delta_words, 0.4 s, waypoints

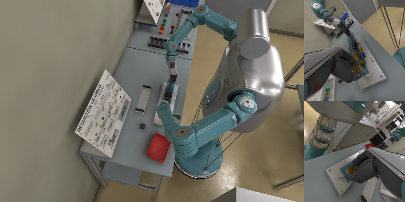R 191 1076 922, 0 100 0, 13 0 -99, 20, tips 14 29 125, 22 64 126, 4 63 125. L 126 1078 649, 0 100 0, -5 0 -100, 19, tips 15 -29 124, 21 -64 126, 3 -61 125. Base. Camera 1180, 4 82 56, 100 -5 0

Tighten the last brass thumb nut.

R right 0 cw 22 close 15t505514496i499490497m500498499 L right 1 near 1 cw 23 close 15t501490497i499511497m500504499
